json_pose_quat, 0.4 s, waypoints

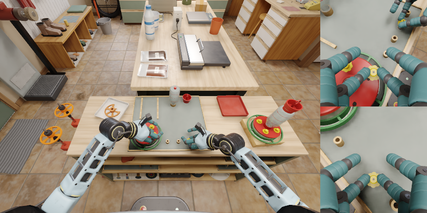R 418 -141 52, 46 50 -73, 74 -67 0, 36, tips 19 -26 131, 19 26 131, -19 12 132, -19 -13 132. L 418 21 115, 33 -61 -72, -88 -48 0, 36, tips 19 26 131, 19 -26 131, -19 -12 132, -19 13 133. Base. Head 0 53. Camera 126 -1 685, 61 0 -80, 0 -100 0
{"right": {"position": [0.418, -0.141, 0.052], "rotation": [0.147, -0.850, -0.380, -0.334], "gripper": 0.036, "thumb": [0.019, -0.026, 0.131], "index": [0.019, 0.026, 0.131], "middle": [-0.019, 0.012, 0.132], "ring": [-0.019, -0.013, 0.132]}, "left": {"position": [0.418, 0.021, 0.115], "rotation": [0.193, 0.796, -0.473, 0.324], "gripper": 0.036, "thumb": [0.019, 0.026, 0.131], "index": [0.019, -0.026, 0.131], "middle": [-0.019, -0.012, 0.132], "ring": [-0.019, 0.013, 0.133]}, "base": [0.000, 0.000, 0.000], "head": [-0.001, 0.920]}

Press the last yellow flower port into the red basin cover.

{"right": {"position": [0.418, -0.140, 0.051], "middle": [-0.019, -0.001, 0.127], "ring": [-0.019, 0.001, 0.127]}, "left": {"position": [0.426, 0.091, 0.096], "rotation": [0.156, 0.846, -0.377, 0.344], "middle": [-0.019, 0.001, 0.127], "ring": [-0.019, 0.000, 0.128]}}
